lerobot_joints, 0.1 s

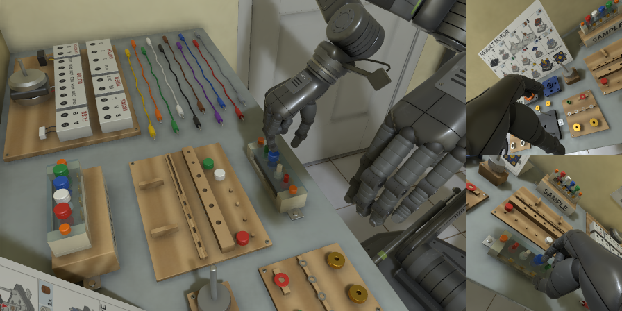R joints 129 61 -116 130 -118 74 -96, 470 -238 72, 3 0 -100, 98 -17 3, 15, tips 15 25 124, 15 67 124, 7 43 74, -10 41 65, -22 39 59. L joints 115 17 -71 93 -111 103 -110, 530 13 240, 0 0 -100, -100 0 0, 96, tips 15 12 123, 21 -106 124, 4 -106 125, -13 -107 122, -28 -104 102. Torso joints 177. Camera 825 158 517, -39 -63 -67, -86 51 2
{"right_j1.pos": 129.1, "right_j2.pos": 60.8, "right_j3.pos": -115.7, "right_j4.pos": 130.5, "right_j5.pos": -118.3, "right_j6.pos": 74.0, "right_j7.pos": -95.6, "right_grip.pos": 16, "right_thumb_x.pos": 14.9, "right_thumb_y.pos": 25.2, "right_thumb_z.pos": 123.9, "right_index_x.pos": 14.8, "right_index_y.pos": 67.1, "right_index_z.pos": 124.5, "right_middle_x.pos": 6.7, "right_middle_y.pos": 43.1, "right_middle_z.pos": 74.4, "right_ring_x.pos": -10.2, "right_ring_y.pos": 40.6, "right_ring_z.pos": 65.5, "right_little_x.pos": -21.7, "right_little_y.pos": 38.8, "right_little_z.pos": 59.4, "left_j1.pos": 114.7, "left_j2.pos": 16.8, "left_j3.pos": -70.6, "left_j4.pos": 92.5, "left_j5.pos": -111.0, "left_j6.pos": 102.8, "left_j7.pos": -110.2, "left_grip.pos": 100, "left_thumb_x.pos": 15.0, "left_thumb_y.pos": 12.0, "left_thumb_z.pos": 123.1, "left_index_x.pos": 21.1, "left_index_y.pos": -105.6, "left_index_z.pos": 124.2, "left_middle_x.pos": 3.9, "left_middle_y.pos": -106.2, "left_middle_z.pos": 125.3, "left_ring_x.pos": -12.6, "left_ring_y.pos": -106.9, "left_ring_z.pos": 121.5, "left_little_x.pos": -28.2, "left_little_y.pos": -104.4, "left_little_z.pos": 102.2, "t1.pos": 176.6}

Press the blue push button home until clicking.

{"right_j1.pos": 129.4, "right_j2.pos": 60.4, "right_j3.pos": -115.4, "right_j4.pos": 129.6, "right_j5.pos": -115.9, "right_j6.pos": 74.4, "right_j7.pos": -96.9, "right_grip.pos": 17, "right_thumb_x.pos": 15.1, "right_thumb_y.pos": 25.2, "right_thumb_z.pos": 123.9, "right_index_x.pos": 14.1, "right_index_y.pos": 70.7, "right_index_z.pos": 125.7, "right_middle_x.pos": 6.6, "right_middle_y.pos": 43.2, "right_middle_z.pos": 74.5, "right_ring_x.pos": -10.3, "right_ring_y.pos": 40.6, "right_ring_z.pos": 65.7, "right_little_x.pos": -20.9, "right_little_y.pos": 39.5, "right_little_z.pos": 59.6, "left_j1.pos": 114.9, "left_j2.pos": 16.7, "left_j3.pos": -70.5, "left_j4.pos": 92.4, "left_j5.pos": -111.0, "left_j6.pos": 102.9, "left_j7.pos": -110.3, "left_grip.pos": 100, "left_thumb_x.pos": 15.0, "left_thumb_y.pos": 12.0, "left_thumb_z.pos": 123.1, "left_index_x.pos": 21.1, "left_index_y.pos": -105.6, "left_index_z.pos": 124.2, "left_middle_x.pos": 3.9, "left_middle_y.pos": -106.2, "left_middle_z.pos": 125.3, "left_ring_x.pos": -12.6, "left_ring_y.pos": -106.9, "left_ring_z.pos": 121.5, "left_little_x.pos": -28.2, "left_little_y.pos": -104.4, "left_little_z.pos": 102.2, "t1.pos": 175.9}
